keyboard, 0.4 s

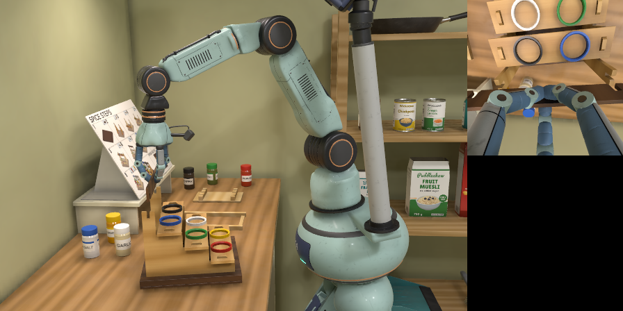R -214 350 1239, -4 100 0, -52 -2 -86, 1, tips 0 -8 144, 6 1 145, -10 6 146. Base. Camera 1445, -1 23 97, 100 3 0

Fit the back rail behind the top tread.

> a3 f10 s13 q4 z23
